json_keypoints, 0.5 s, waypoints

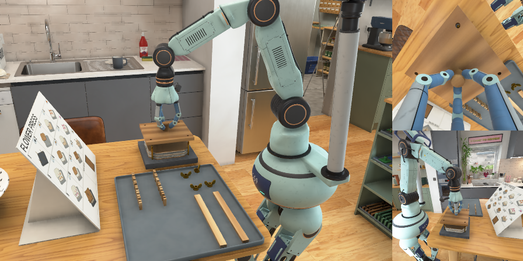R 427 -96 1075, 0 0 -100, -26 97 0, 19, tips 0 -17 146, 15 9 147, -15 9 146. Base. Camera 654 996 1545, -28 -87 -40, -96 29 2
{"arm": {"points": [427.8, -96.2, 1195.0, 432.3, -114.9, 1075.0, 422.2, -77.4, 1075.1], "thumb": [0.0, -17.1, 146.4], "index": [15.3, 9.0, 146.6], "middle": [-15.1, 8.7, 146.4]}, "base": [0.0, 0.0, 0.000]}

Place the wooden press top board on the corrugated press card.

{"arm": {"points": [424.7, -94.6, 1187.9, 427.5, -106.2, 1067.9, 421.0, -82.8, 1067.9], "thumb": [0.0, -8.4, 142.5], "index": [4.4, 2.5, 141.2], "middle": [-4.0, 2.6, 140.7]}, "base": [-0.2, -0.1, 0.000]}
